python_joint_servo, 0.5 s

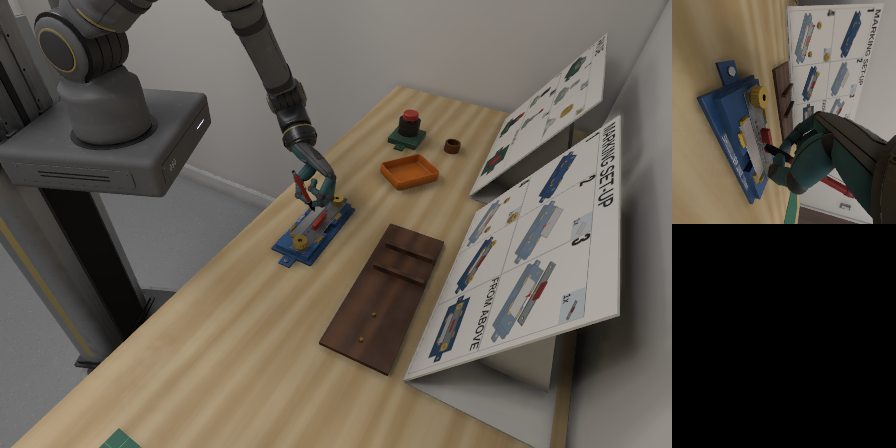R joints 15 46 30 122 77 -71 -75, 437 -69 51, -20 -62 -76, 92 -39 8, 0, tips 15 28 90, 16 45 92, 5 38 53. Torso joints 581. Camera 512 -654 539, -3 74 -67, 100 8 4
arm.servo_j([0.264, 0.802, 0.525, 2.124, 1.336, -1.243, -1.315])
arm.gripper.move(0.000)
arm.move_thumb(0.015, 0.028, 0.090)
arm.move_index(0.016, 0.045, 0.092)
arm.move_middle(0.005, 0.038, 0.053)
torso.move(0.581)

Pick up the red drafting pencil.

arm.servo_j([0.267, 0.826, 0.505, 2.097, 1.312, -1.230, -1.318])
arm.move_thumb(0.016, 0.036, 0.087)
arm.move_index(0.017, 0.039, 0.088)
arm.move_middle(0.005, 0.037, 0.053)
